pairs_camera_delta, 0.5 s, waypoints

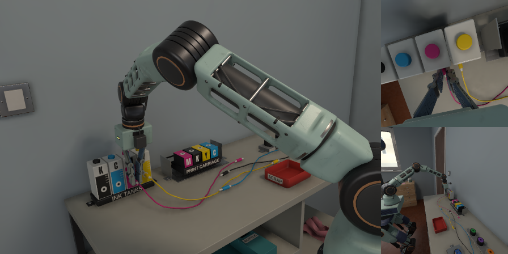R -173 159 961, -4 91 42, 81 -22 54, 10. Base. Camera 496, -6 -95 -30

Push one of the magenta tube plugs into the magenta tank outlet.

position x=-16 y=-10 z=+19 rotation rx=+2.8 ry=-0.9 rz=+1.7 grip=-10 | base forward=+0 left=+0 turn_left=+0.0
